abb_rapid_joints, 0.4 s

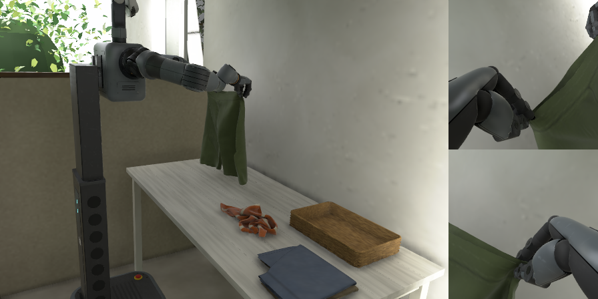R joints 37 78 -48 123 25 -28 78, 617 -149 1338, 36 42 -83, 87 16 46, 0, tips 15 38 124, 24 51 125, 6 52 125, -13 47 121. L joints 42 87 -43 117 100 -21 -1, 616 204 1343, 28 -41 -87, -72 50 -47, 0, tips 11 -41 121, 23 -47 124, 6 -50 125, -13 -48 121. Torso joints 936. Base. Camera -393 -1690 1548, 50 83 -27, 86 -50 4
T_ROB_R: MoveAbsJ [37.0,78.3,-47.9,122.9,25.3,-27.9,78.2], vmax, fine, tool0;
T_ROB_R: g_MoveTo 0.0;
T_ROB_R: Set_thumb [14.8,38.3,124.0];
T_ROB_R: Set_index [23.8,50.5,125.0];
T_ROB_R: Set_middle [5.6,52.2,125.1];
T_ROB_R: Set_ring [-12.6,47.1,121.3];
T_ROB_L: MoveAbsJ [41.5,87.3,-42.7,116.9,100.2,-20.6,-1.2], vmax, fine, tool0;
T_ROB_L: g_MoveTo 0.0;
T_ROB_L: Set_thumb [10.9,-41.1,121.4];
T_ROB_L: Set_index [23.5,-47.2,123.8];
T_ROB_L: Set_middle [5.6,-49.5,125.3];
T_ROB_L: Set_ring [-12.6,-47.6,121.3];
Set_torso [936.1];
Set_base [0.0,0.0,0.0];

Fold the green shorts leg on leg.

T_ROB_R: MoveAbsJ [36.9,78.5,-47.8,123.0,25.3,-27.8,78.3], vmax, fine, tool0;
T_ROB_R: g_MoveTo 0.3;
T_ROB_R: Set_thumb [22.9,77.9,102.7];
T_ROB_R: Set_index [21.8,25.3,112.2];
T_ROB_R: Set_middle [5.6,39.7,118.2];
T_ROB_R: Set_ring [-12.1,47.1,121.3];
T_ROB_L: MoveAbsJ [41.5,87.5,-42.6,117.0,100.2,-20.6,-1.1], vmax, fine, tool0;
T_ROB_L: Set_thumb [21.5,-73.0,104.2];
T_ROB_L: Set_index [21.6,-25.6,112.3];
T_ROB_L: Set_middle [5.6,-36.9,118.2];
T_ROB_L: Set_ring [-12.2,-48.3,121.3];
